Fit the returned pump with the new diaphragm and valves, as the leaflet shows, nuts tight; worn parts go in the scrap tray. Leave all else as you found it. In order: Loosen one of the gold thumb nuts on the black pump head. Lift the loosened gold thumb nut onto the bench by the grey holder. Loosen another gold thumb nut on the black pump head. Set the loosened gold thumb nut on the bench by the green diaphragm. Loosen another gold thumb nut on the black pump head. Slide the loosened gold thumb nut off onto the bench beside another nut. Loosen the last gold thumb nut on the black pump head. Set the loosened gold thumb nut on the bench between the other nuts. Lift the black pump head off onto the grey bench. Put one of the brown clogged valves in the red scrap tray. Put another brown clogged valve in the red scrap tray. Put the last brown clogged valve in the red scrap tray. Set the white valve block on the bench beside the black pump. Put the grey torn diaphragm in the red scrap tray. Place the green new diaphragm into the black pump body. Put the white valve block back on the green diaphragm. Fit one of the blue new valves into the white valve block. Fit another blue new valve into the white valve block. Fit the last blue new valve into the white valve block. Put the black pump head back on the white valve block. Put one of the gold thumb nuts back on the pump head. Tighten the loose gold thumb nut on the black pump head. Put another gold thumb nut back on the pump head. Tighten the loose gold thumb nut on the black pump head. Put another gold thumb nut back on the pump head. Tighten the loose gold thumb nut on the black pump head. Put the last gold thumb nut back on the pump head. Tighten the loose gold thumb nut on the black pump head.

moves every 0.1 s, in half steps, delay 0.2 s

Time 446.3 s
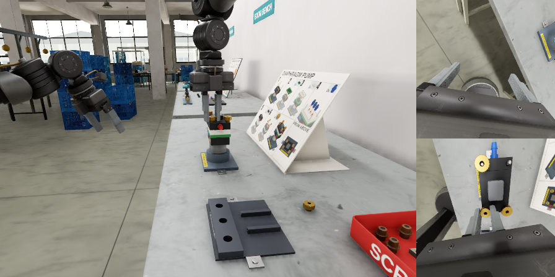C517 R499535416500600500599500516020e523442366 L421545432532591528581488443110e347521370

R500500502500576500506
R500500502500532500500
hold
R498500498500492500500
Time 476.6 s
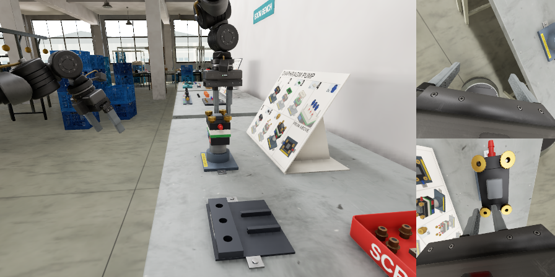C517 R508534439500600500406500467026e501437383 L421545432532591527581488443110e347521370

R498500500500372500500 Le498500500
R500500500500372500500
R500500500500382500473
R500498500500424500500
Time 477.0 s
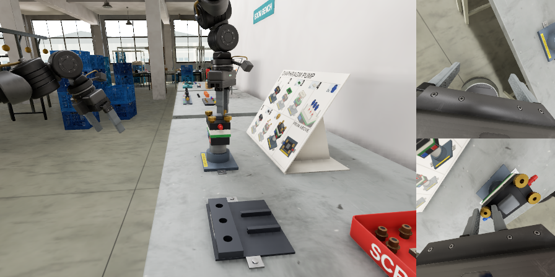C517 R508534438500600500467500406026e501436383 L421545432532591527581488443110e346520370

R500500498500468500500
hold
hold
hold
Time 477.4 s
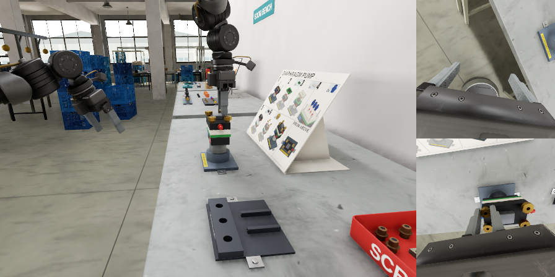C517 R508535438500600500523500403021e501432383 L421545432532591527581488443110e346521370

R500500500500550500500
R500500500500600500500
R500500502500626500500
R500500500500628500500
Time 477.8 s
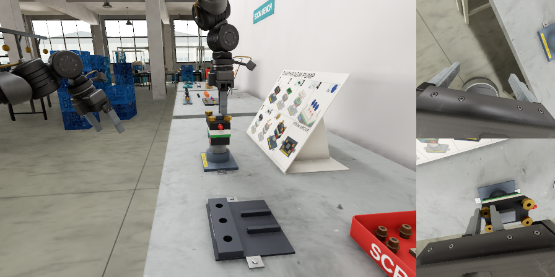C517 R508535438500600500501500400021e501433383 L421545432532591527581488443110e346521370

R500500500500628500500
R500500500500628500500
R500500500500626500500
R500500502500628500500
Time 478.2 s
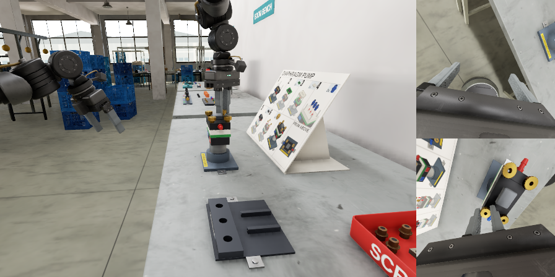C517 R508535438500600500423500437021e501439382 L421545432532591527581488443110e346521370

R500500500500628500500
R500500500502628500500
R500500500500626500500e501504496
R500500500500626500500
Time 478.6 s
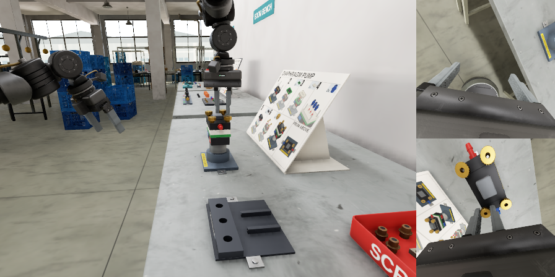C517 R508535438500600500402500521021e499443382 L421545432532591527581488443110e346521370

R500500500500626500500e498500500
R500500500500626500500
R500500500500626500500e502498498
R500500500500628500500
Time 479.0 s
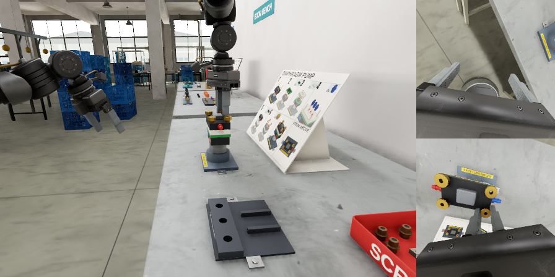C517 R508535438500600500456500590021e499445382 L421545432532591527581488443110e346521370

R500500500500628500500e500498500
R500500500500626500500
R500500500500626500500e502496500
R500500500500628500500
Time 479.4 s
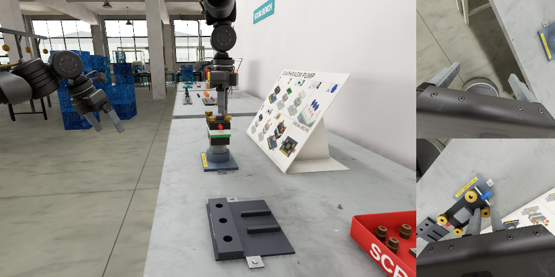C517 R508535438500600500542500591021e499445382 L421545432532591527581488443110e346521370

R500500500500628500500e500498500
R500500500500628500500e500498500
R500500500500626500500e500498502
R500500500500626500500e500500502
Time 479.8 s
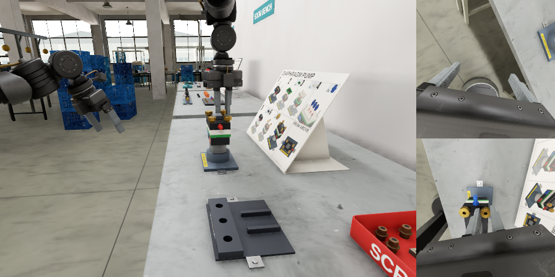C517 R508535438500600500597500523021e499445382 L421545432532591527581488443110e346521370

R500500500500628500500e500502502
R500500500500620500510
R500500500500578500506
R500500500500532500500
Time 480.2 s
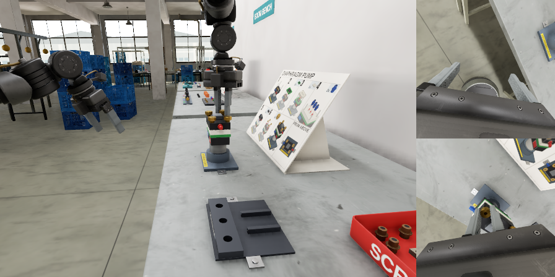C517 R508535438500600500579500439021e499445382 L421545432532591527581488443110e346521370

hold
hold
hold
R500500500500490500500
R500500500500450500500
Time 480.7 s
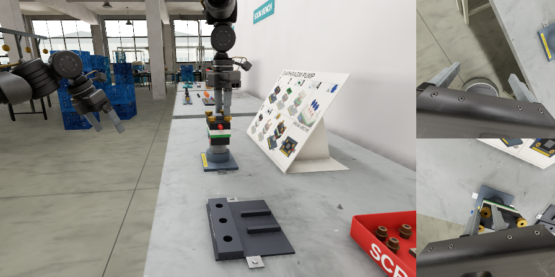C517 R508535438500600500562500422027e498446382 L421545432532591527581488443110e346521370

R500498500500404500500
R500498500500378500500e510478500
R500500500500372500500
R500500500500374500500
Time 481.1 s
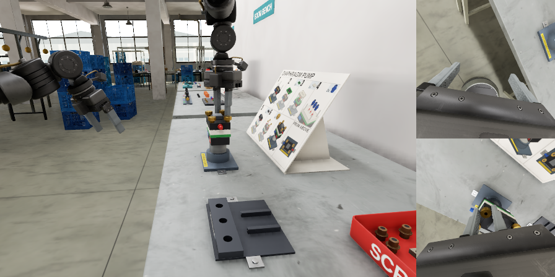C517 R508535438500600500584500446027e499445382 L421545432532591527581488443110e346521370

R498500500500374500500
R500498500500372500500
R500500498500372500500
R500500500500374500500
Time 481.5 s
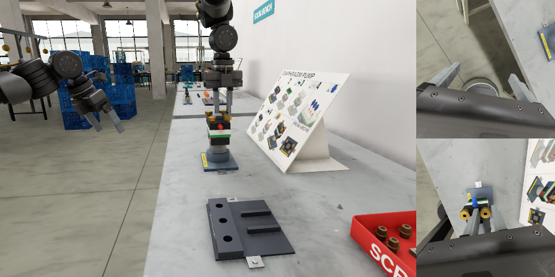C517 R508535439500600500595500532027e500440382 L421545432532591527581488443110e346521370

R498500500500374500500e500494500
R500498500500374500500e500504498
R502500500500374500500e502504498
R502500500500372500500e500498498
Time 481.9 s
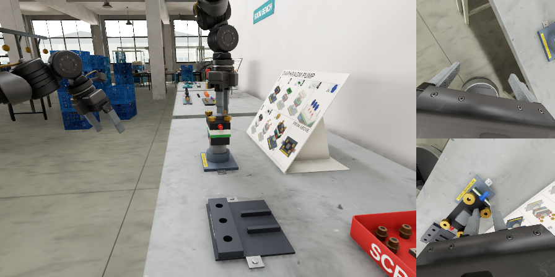C517 R508535438500600500534500594027e500437383 L421545432532591527581488443110e346521370

R500500500500372500500e500500498
R500500500500372500500e500498500
R498500498500374500500e502500498 Le498496498
R498498500502372500500e504500499
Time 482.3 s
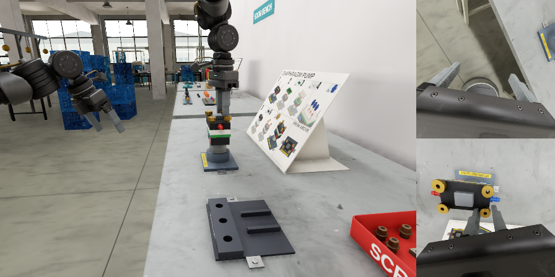C517 R508535439500600500447500585027e501437383 L421545432532591527581488443110e347521370

R500500500500374500500e498502498
R500502500500372500500e498502502
R500500502500372500500e498498500
R500498500500372500500e500498500
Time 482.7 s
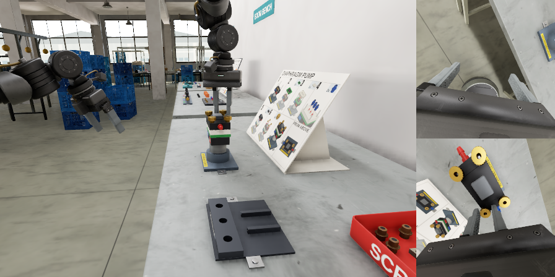C517 R508535438500600500401500512027e501437383 L421545432532591527581488443110e346521370

R500500498500372500500e502502500
R500500498500372500500e502500500
R500500500500372500500
R500498502500372500500
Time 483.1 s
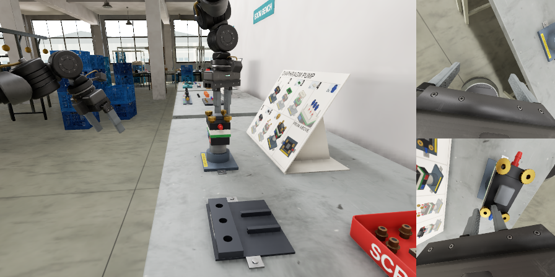C517 R508535438500600500429500430027e501437383 L421545432532591527581488443110e346521370

R500500500500380500473
R500500498500424500500
R500500498500470500500
hold
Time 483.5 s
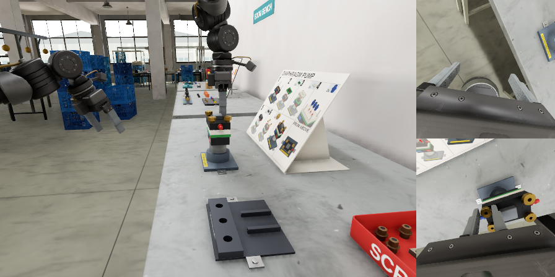C517 R508535439500600500509500400024e500433383 L421545432532591527581488443110e347521370

hold
hold
R500500500500550500500
R500500500500600500500
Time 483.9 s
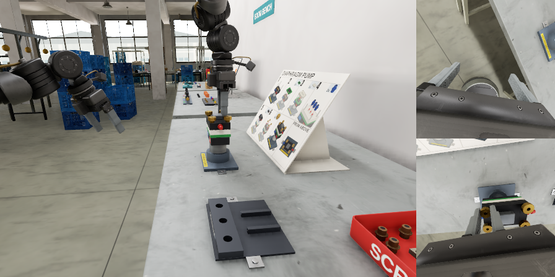C517 R508535438500600500523500403020e500433383 L421545432532591527581488443110e346521370

R500500500500624500500
R500500500500626500500
R500500500500628500500
R500500500500628500500
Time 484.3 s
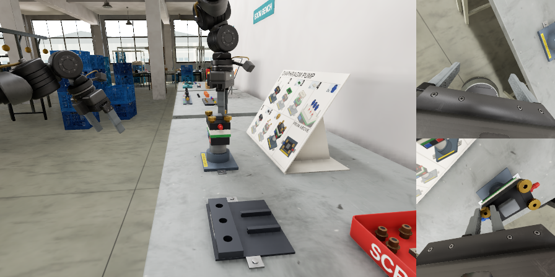C517 R508535438500600500458500409020e501436383 L421545432532591527581488443110e347521370

R500500500502628500500
R500500500502628500500
R500500500500628500500
R500500500500626500500
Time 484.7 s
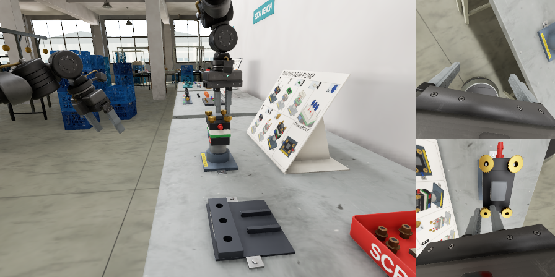C517 R508535438500600500403500477020e500441382 L421545432532591527581488443110e347521370

R500500500500628500500e494510499
R500500500500626500500
R500500500500626500500e500498500
R500500500500626500500
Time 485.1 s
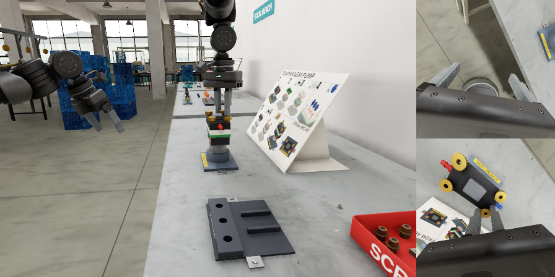C517 R508535438500600500422500562020e499445382 L421545432532591527581488443110e347521370

R500500500500628500500e502498498
R500500500500628500500
R500500500500626500500e502496498
R500500500500628500500
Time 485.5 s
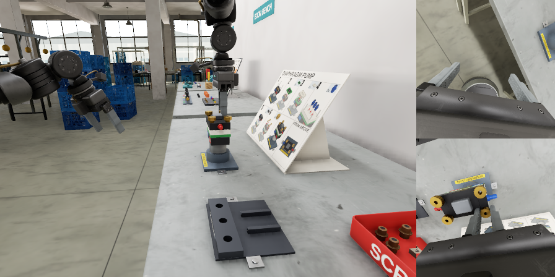C517 R508535438500600500499500600020e499445382 L421545432532591527581488443110e346521370

R500500500500628500500e502496500
R500500500500628500500
R500500500500626500500e500498500
R500500500500628500500e500498500
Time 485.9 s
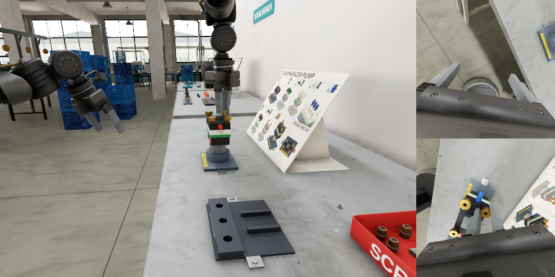C517 R508535438500600500578500563020e499445382 L421545432532591527581488443110e347521370

R500500500500628500500e502496500
R500500500500626500500
R500500500500628500500e500502502
R500500500500620500510
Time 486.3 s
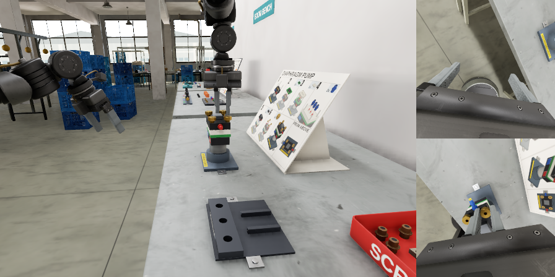C517 R508535438500600500598500479020e499445382 L421545432532591527581488443110e346521370

R500500500500578500506
R500500500500532500500
hold
hold
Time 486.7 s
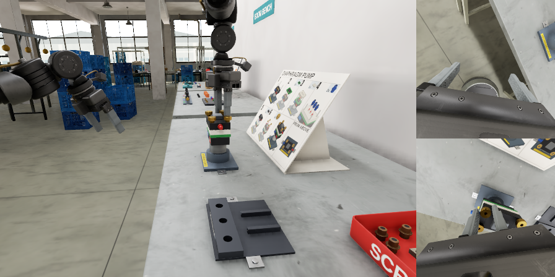C517 R508535438500600500563500422030e498446382 L421545432532591527581488443110e346521370

hold
R500500500500492500500
R500500500500452500500
R500498502500406500500
R500498500500380500500
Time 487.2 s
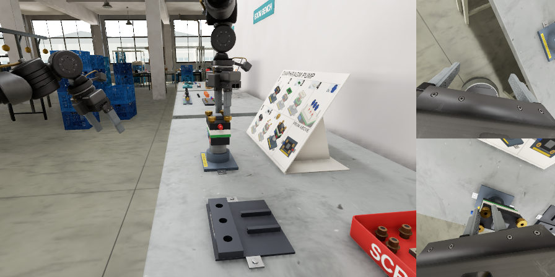C517 R508535438500600500563500423026e498446382 L421545432532591527581488443110e346521370

R498500500500376500500
R500500498500378500500e512476500
R500500500500376500500
R500500500500378500500
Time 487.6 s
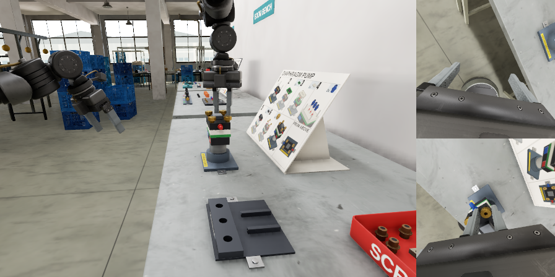C517 R508535438500600500599500486026e499444382 L421545432532591527581488443110e346521370

R498500500500376500500
R500498500500378500500
R500500500500378500500e500492500
R500498500500378500500e500502498
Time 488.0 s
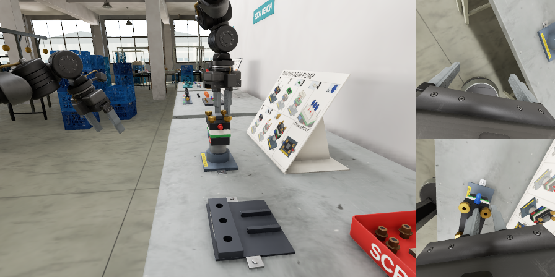C517 R508535438500600500574500567026e500439383 L421545432532591527581488443110e346521370

R500500500500378500500
R502500500500378500500e500498498
R500500500500378500500e500504498
R500500498500378500500e503504496
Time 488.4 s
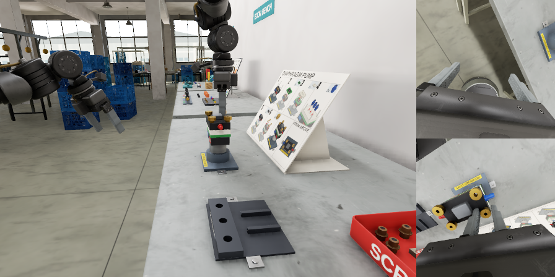C517 R508535438500600500497500600026e500437383 L421545432532591527581488443110e346521370

R500498500500376500500e500500498
R500500500500376500500e500500498
R500500500500376500500e500500500
R500500500500378500500e500500498
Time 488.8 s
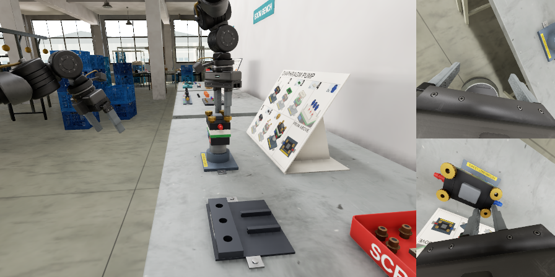C517 R508535438500600500422500563026e501438383 L421545432532591527581488443110e347521370

R500500500500386500473e498502498
R500500500500426502500
R500498500500468500500
R498500500500494500500
